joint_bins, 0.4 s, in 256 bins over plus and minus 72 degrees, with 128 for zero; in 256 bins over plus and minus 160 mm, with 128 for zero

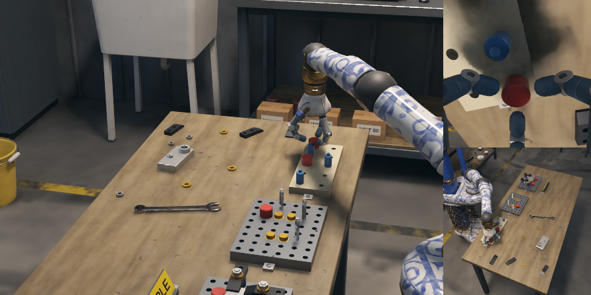R joints 48 66 -42 42 37 82 -14, 353 -563 38, -1 0 -100, 48 -88 0, 41, tips 0 -29 133, 25 14 133, -25 15 133. Torso joints 453. Base. Camera 597 1322 944, 1 -90 -44, -100 0 -2

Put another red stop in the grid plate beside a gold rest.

128 129 128 129 128 126 128 74 128 128 128 128 128 128 128 128 128 128 128 128 128
